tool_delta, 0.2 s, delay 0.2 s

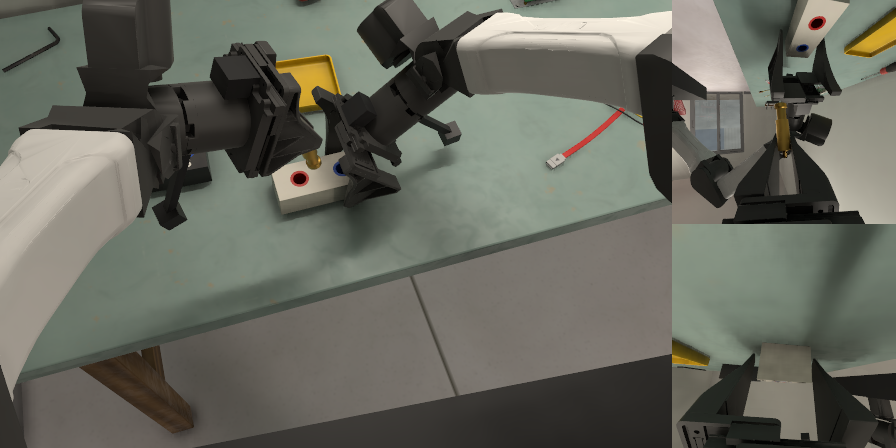R 21 652 416, -69 68 -23, 31 -1 -95, 75. L -20 476 349, 81 38 45, -50 5 86, 15. Camera 668, 2 88 47, 100 -2 0

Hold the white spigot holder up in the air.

R500499500500500500466 L500500500500500500490
